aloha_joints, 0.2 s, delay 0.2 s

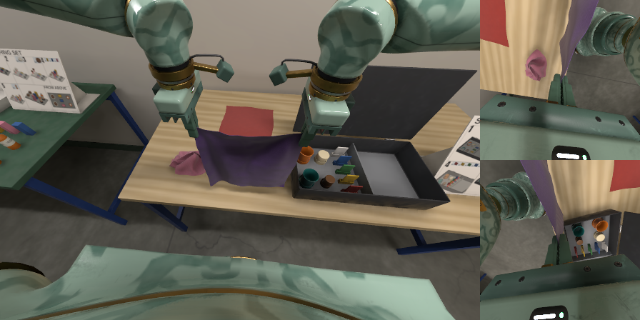R joints 120 35 -102 118 -102 100 -39, 380 -118 335, 0 0 -100, 100 -3 0, 2. L joints 134 34 -119 118 -88 86 -45, 386 138 336, 0 0 -100, -100 3 0, 2. Torso joints 380. Base. Head 5 55. Camera 124 6 606, 57 5 -82, 9 -100 0
[2.331, 0.594, -2.070, 2.061, -1.544, 1.496, -0.781, 0.02, 2.091, 0.603, -1.778, 2.060, -1.781, 1.746, -0.676, 0.02, 0.380, 0.000, 0.000, 0.000, 0.086, 0.961]

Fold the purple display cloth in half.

[2.331, 0.593, -2.070, 2.060, -1.544, 1.496, -0.780, 0.00, 2.091, 0.603, -1.778, 2.060, -1.781, 1.746, -0.676, 0.00, 0.380, 0.000, 0.000, 0.000, 0.085, 0.960]
